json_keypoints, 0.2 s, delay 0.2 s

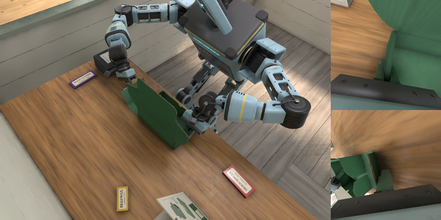R 573 -111 21, 10 60 -79, 3 -80 -60, 0. L 563 244 27, 54 1 -84, 1 -100 -1, 10. Base. Camera 1018 525 939, -44 -40 -81, -73 67 7
{"right": {"points": [561.1, -182.9, 116.5, 572.3, -102.9, 27.2, 573.0, -118.8, 15.2]}, "left": {"points": [497.6, 242.5, 127.9, 563.1, 229.0, 27.2, 562.8, 258.7, 27.3]}, "base": [0.0, 0.0, 0.000]}

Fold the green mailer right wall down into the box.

{"right": {"points": [563.3, -155.4, 143.5, 576.8, -57.9, 70.9, 578.1, -92.8, 39.5]}, "left": {"points": [496.9, 245.2, 108.7, 564.0, 232.1, 9.1, 564.0, 260.2, 9.3]}, "base": [0.1, 0.1, 0.000]}
